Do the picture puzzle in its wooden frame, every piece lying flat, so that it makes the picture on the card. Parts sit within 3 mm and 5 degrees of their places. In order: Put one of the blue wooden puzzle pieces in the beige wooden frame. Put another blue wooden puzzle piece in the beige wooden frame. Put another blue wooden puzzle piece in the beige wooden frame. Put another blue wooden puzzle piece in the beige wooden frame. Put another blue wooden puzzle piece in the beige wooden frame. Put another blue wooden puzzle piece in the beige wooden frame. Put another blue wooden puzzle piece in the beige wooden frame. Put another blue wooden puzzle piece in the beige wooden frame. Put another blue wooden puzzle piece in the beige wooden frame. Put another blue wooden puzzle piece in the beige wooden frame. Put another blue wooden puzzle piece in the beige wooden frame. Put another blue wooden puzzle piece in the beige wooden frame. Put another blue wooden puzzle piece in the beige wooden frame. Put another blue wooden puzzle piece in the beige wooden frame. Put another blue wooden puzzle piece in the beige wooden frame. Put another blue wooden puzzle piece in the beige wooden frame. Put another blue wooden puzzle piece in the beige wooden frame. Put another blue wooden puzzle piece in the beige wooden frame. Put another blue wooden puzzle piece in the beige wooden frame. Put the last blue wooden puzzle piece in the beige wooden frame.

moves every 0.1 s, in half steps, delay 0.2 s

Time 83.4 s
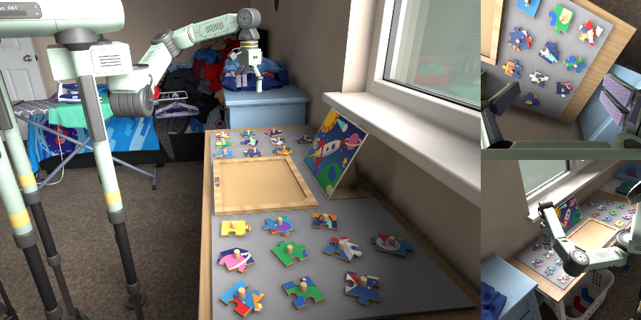C524 R505561549500600500453500588120e423521582

hold
B499498495
B497491483
B494483468
B491475453
B488471442
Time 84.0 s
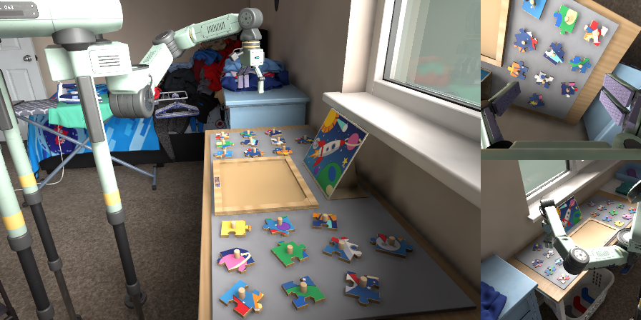C524 R509561539500600499457501590120e429521575

B486468435
B486467433
B487468437
B488471443
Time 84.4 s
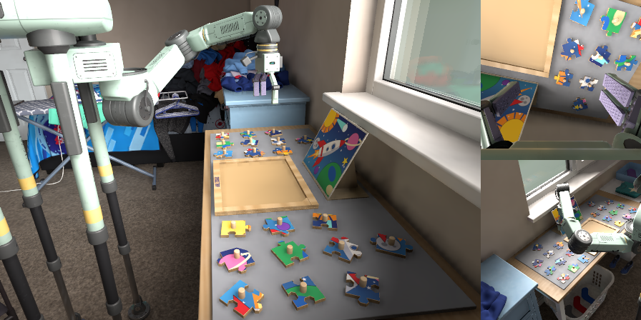C524 R518561500500600500472500596120e443521553

B491476454
B494484468
B497493485
hold
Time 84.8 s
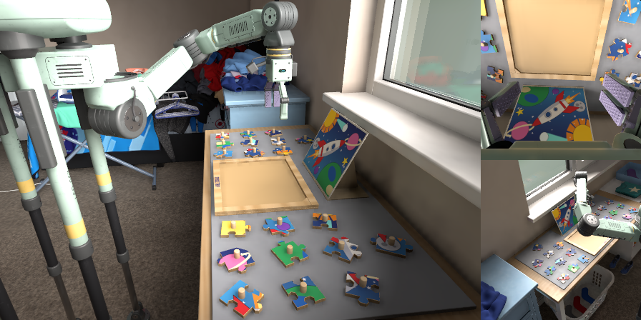C524 R522561460500600501489499599120e458521520

hold
hold
hold
R495504491500490500460
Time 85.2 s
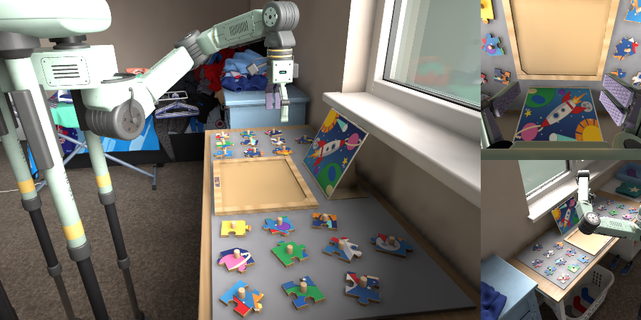C524 R522561459500600500489500599120e458521520

R489510481500478500460
R480520466500460500460
R470528451500442500460e506494492
R458540429500428500460e519502489
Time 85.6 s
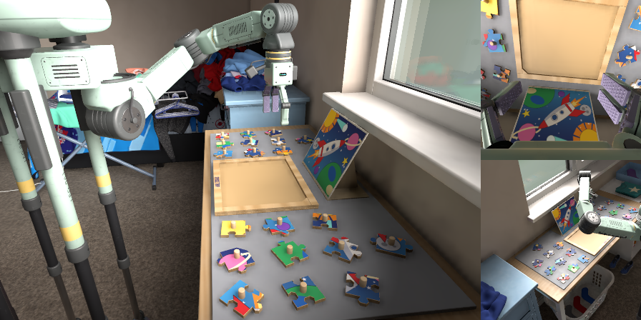C524 R520562456500600500478500598113e458520519

R451550415500418500460e534512485
R446560408500412500460e541514478
R445568406498412499460e547514471
R444572403498410499460e557520463
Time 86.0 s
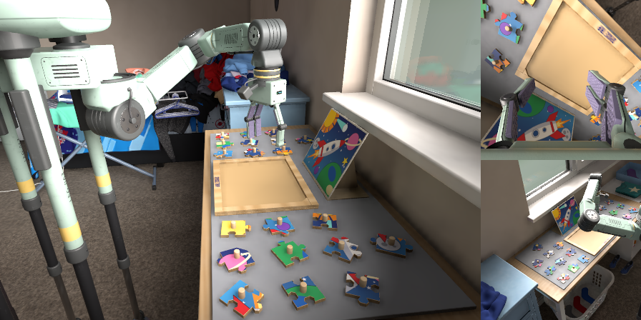C524 R509574438500600501424500565073e464521515

R442572402497410501462e564520453
R444564407497412501500e566526445
R447554411498412499500e569534437
R456542424500422500500e557522440
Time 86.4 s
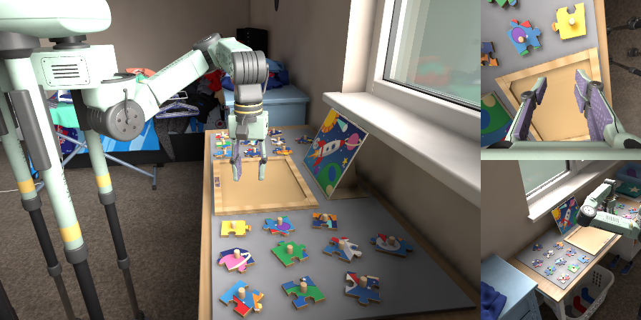C524 R497589417500600500400500504037e478525505

R465532442499434502500e537502449
R477522460498452499500e526510468
R487512476498470499500e522526482
R494506489e512524493
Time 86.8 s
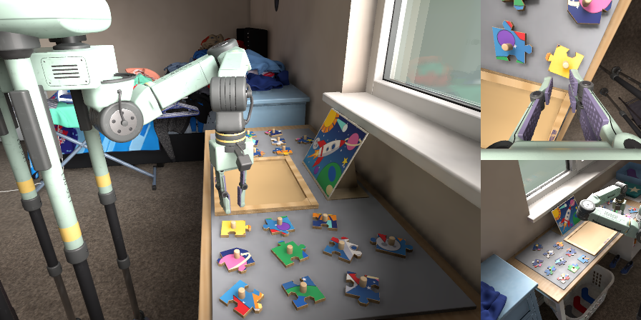C524 R490596404500600501409500459026e486527495

hold
hold
hold
hold
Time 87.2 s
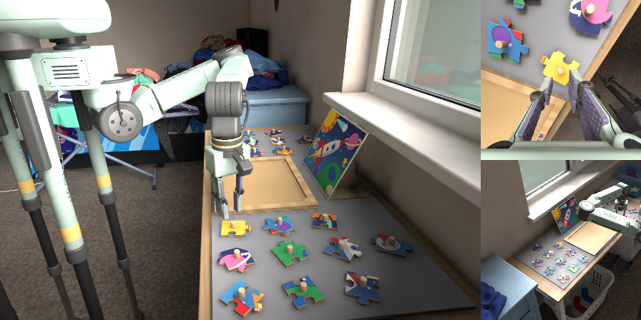C524 R489597402500600500413500451026e489531492

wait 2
R499500502
hold
R500500500500498500500
hold
R500500500500500500500
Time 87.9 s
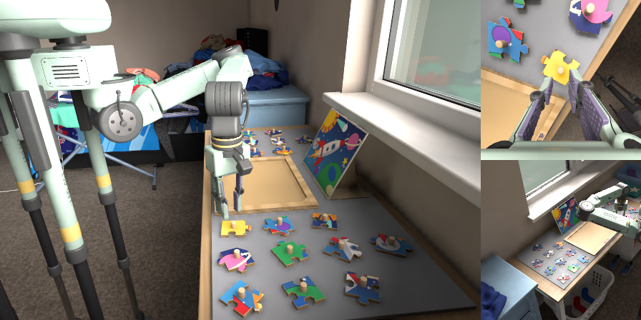C524 R489597402500600500413500450026e489531493

R504504497
R506512492
R508524488500500500496
R508532488
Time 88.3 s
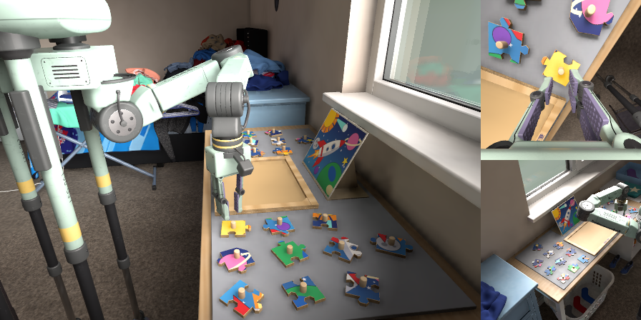C524 R489598402500600500413500450026e489531492

R505530494500500500493
R502522496
R501512498500500500488
hold
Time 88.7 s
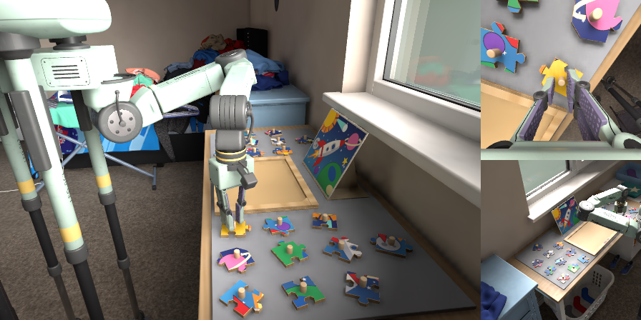C524 R491604400500600500413500450019e492534490

hold
hold
hold
R500500500500500500497
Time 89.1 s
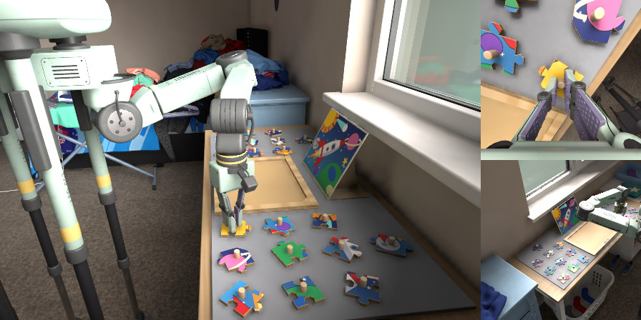C524 R491605400500600500413500450010e492534490

R500496500500500500497
R500486500
R499468502
R502452505500502500500
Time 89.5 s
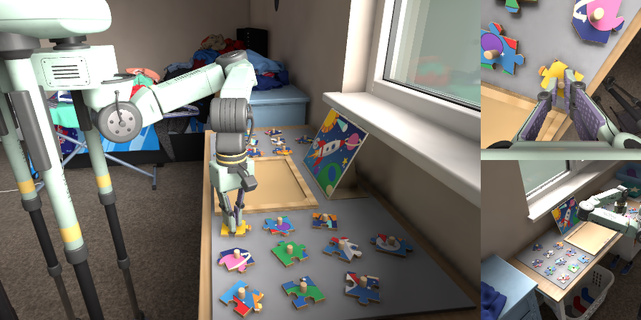C524 R491604400500600500413500450009e492534490

R508452517500508500500
R516462536500516500500
R527478561500526500500
R535492585500538500500
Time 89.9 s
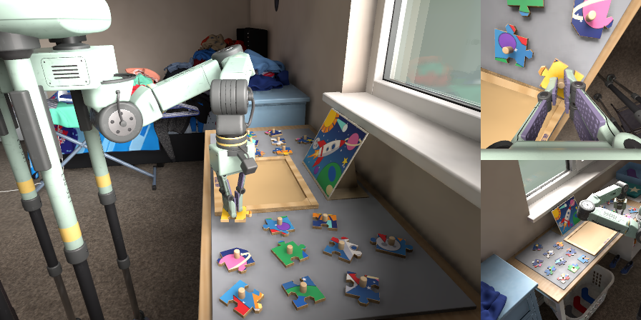C524 R492595403500600500411500454009e489530492

R542500604500548500500
R547500612500556500500
R550500619502560501500
R551500621503564499500
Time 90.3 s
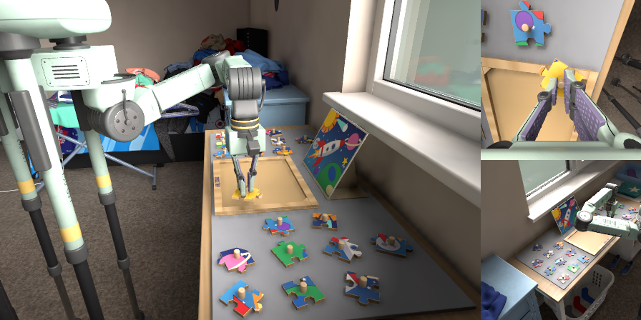C524 R501593425500600499401500489009e476538512

R550500619501564498500
R549500618500564500500e435522549
R549502618502562501500e437498539
R551502621503562499500e446498530
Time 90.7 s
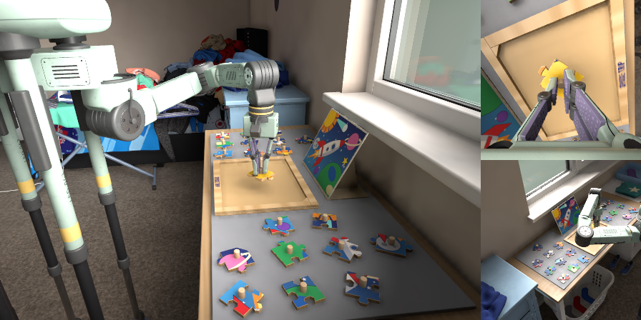C524 R511593451500600499407500535009e461546526

R548500613503558499500e461510522
R546500605503552499500e466498517
R539502591501542498500e471480511
R529502569501530498500
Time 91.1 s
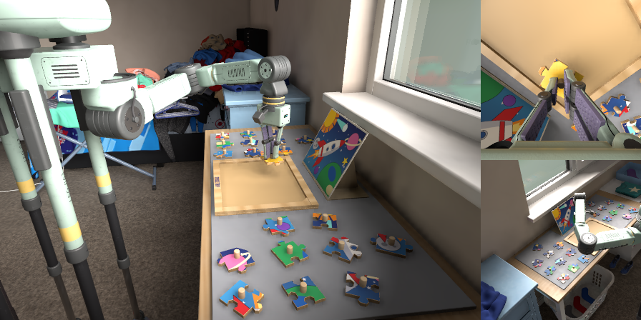C524 R521593476499600499430500571009e451546531

R519512540503518499500
R509528518503510499500
R505536504
R502530501
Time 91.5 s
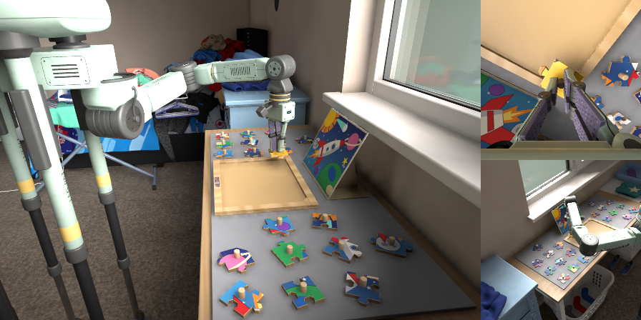C524 R526595486499600500442500581009e449545532

R501520498
hold
hold
hold
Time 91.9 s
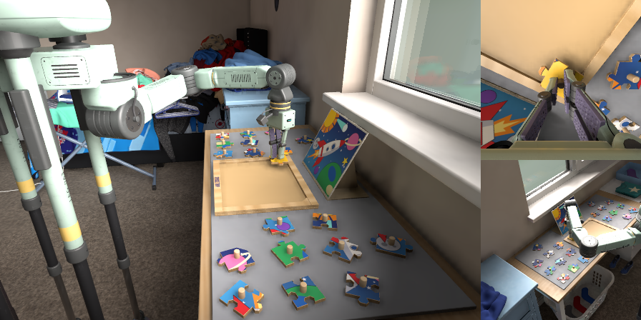C524 R526601487500600500442500582009e449548532

R500502500500498500500
R500504500500494500500
R500506500500494500500
R500510500
R500512500
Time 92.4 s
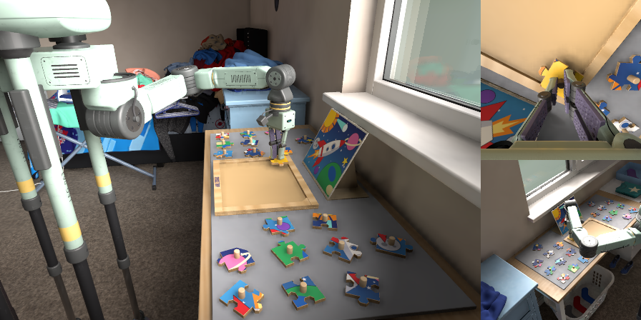C524 R526601487500600500440500580009e449548532

R500512500
R500508500
hold
hold
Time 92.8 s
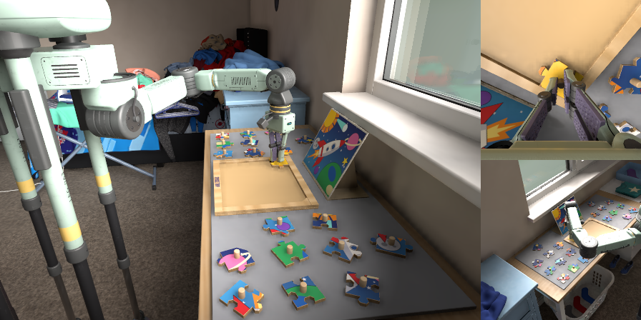C524 R526604487500600500440500580009e448549533

R500502500500500500509
hold
hold
hold
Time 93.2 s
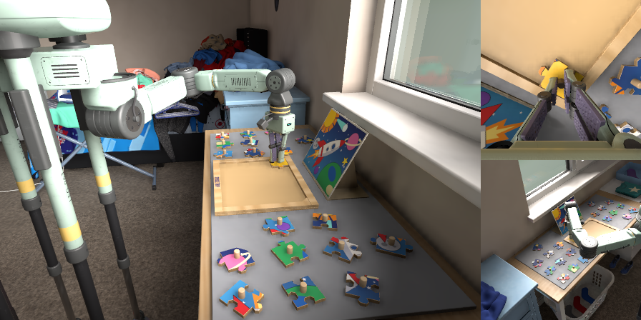C524 R526604487500600500440500580012e448549533

R500496500500500500508
R500490500
R501480498
R502470492
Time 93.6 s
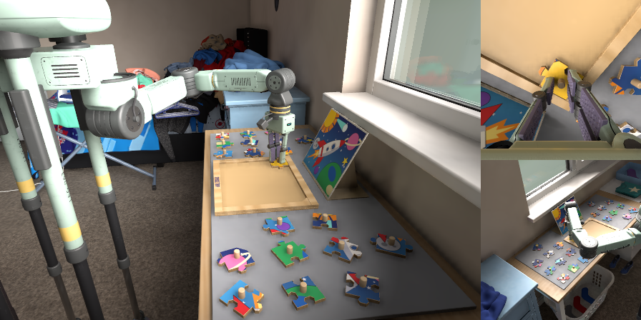C524 R526604487500600500440500580025e448549533

R507466477
R511468452
R520476421
R527486391
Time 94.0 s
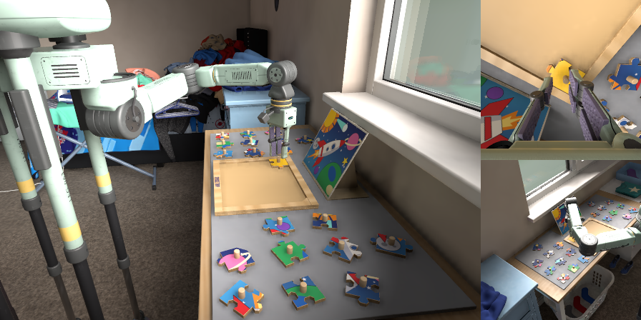C524 R527597483500600500440500580027e450546532

R532496376
R533500368
R533500363
R532500365498502499500
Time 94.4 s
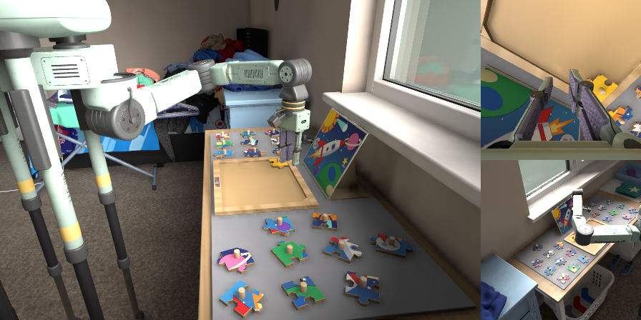C524 R533595460500600501440499580027e465543523

R532502365
R533506363
R532508376
R529508392
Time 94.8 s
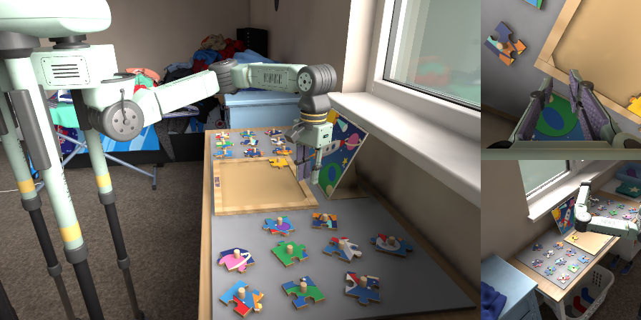C524 R540595430499600500440499580027e484541504

R522508415
R515506445
R508504473
R502502490
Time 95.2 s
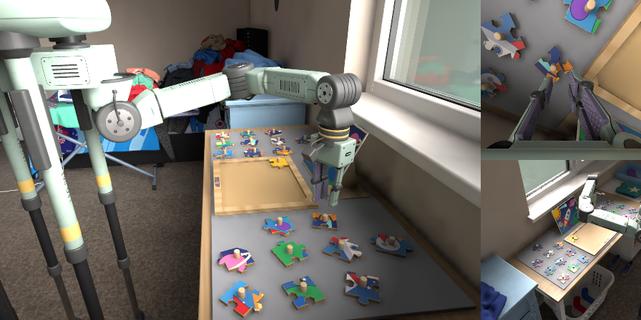C524 R546597408499600500440499580027e497541483

hold
hold
hold
R495508496
R490518493500500500496
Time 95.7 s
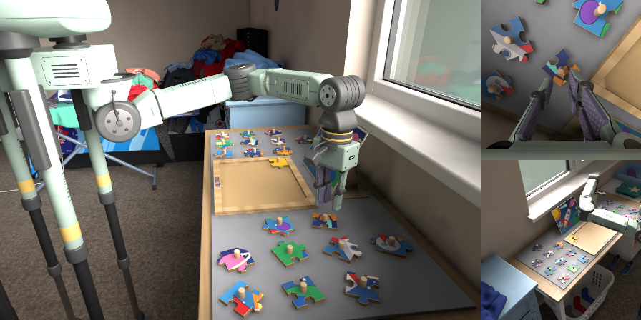C524 R546597406500600500440500580027e497542482

R488530492
R492534494500502500493
R495528496
R498516499500500500488
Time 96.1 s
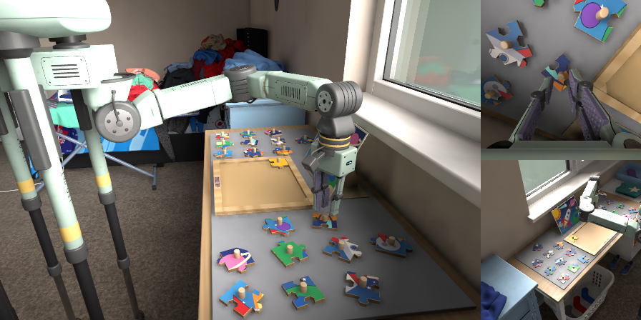C524 R545601405500600500441500580023e497543482

R500508500
hold
hold
hold
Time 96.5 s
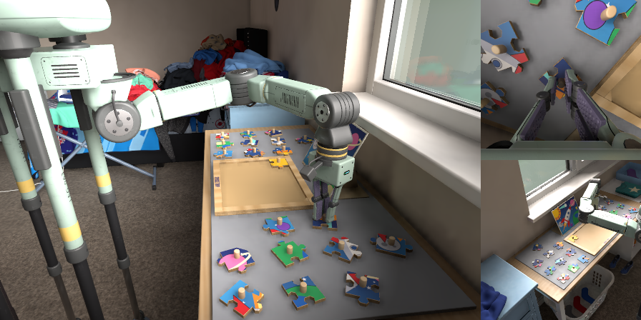C524 R544605405500600500441500581010e498545482

R500500500500500500497
hold
R500494500
R499486502
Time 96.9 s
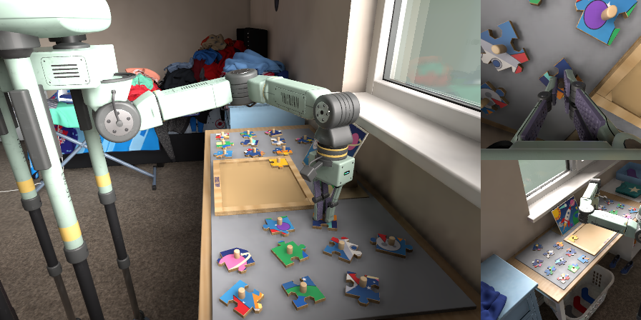C524 R544605405500600500441500581009e498545482

R498472504
R497462512500498500500
R494458532500496500500
R487460556500494500500
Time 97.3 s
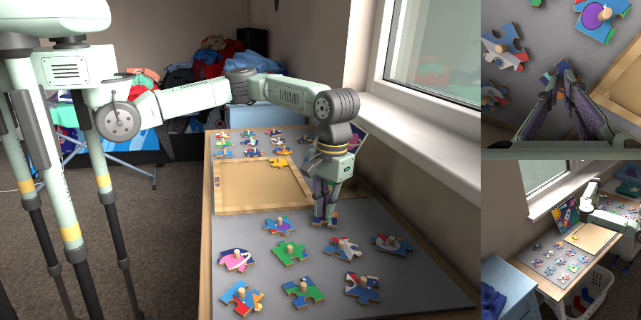C524 R544602405500600500441500581009e497544482

R480472585500490500500
R473484609500486500500
R471494623502484501500
R469498631501482503500e429508595
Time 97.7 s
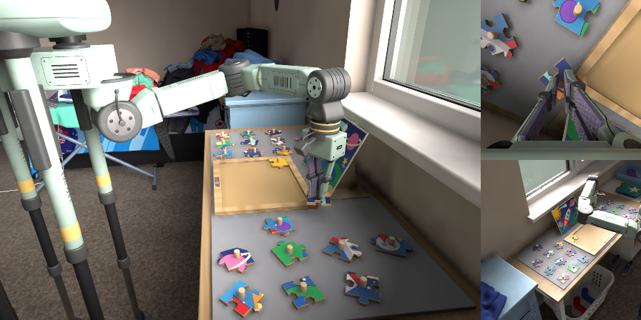C524 R541594417501600500437501578009e492540493

R470500630499480502500
R470502630499480502500
R471500623502482501500
R473502613502486501500
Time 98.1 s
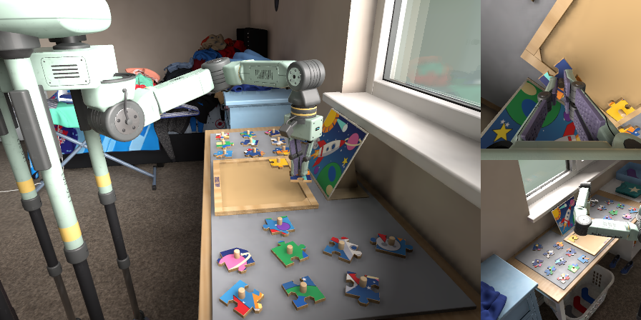C524 R534593444501600500427501569009e476540513

R479510592501490503500
R485520566501492503500
R492528536
R496532514
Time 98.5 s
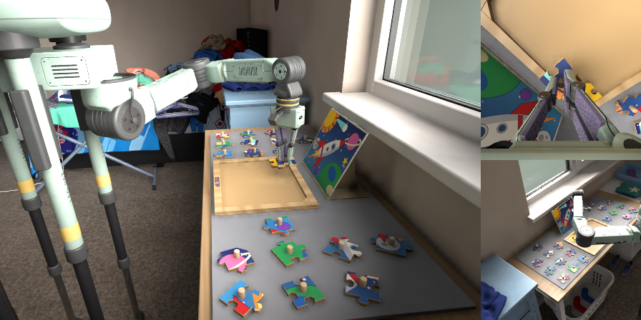C524 R529594468500600500420501560009e460542526

R498526504
R500518500
hold
hold
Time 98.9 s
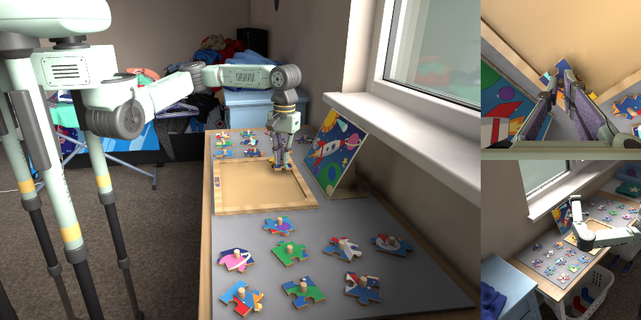C524 R527600473500600500419500559009e456545528

hold
R500500500500498500500
R500504500500496500500
R500506500498496499500
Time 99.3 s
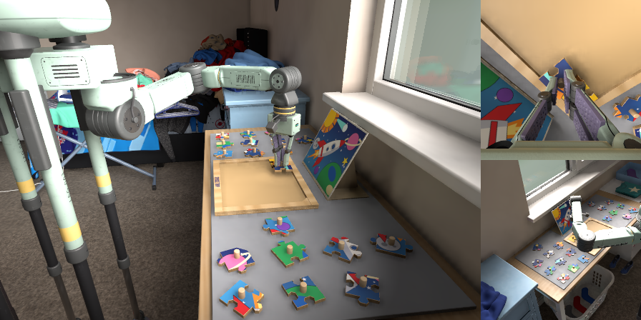C524 R527601473500600500419500558009e456545528

R500510500
R500510500500498500500
R500510500
R500508500
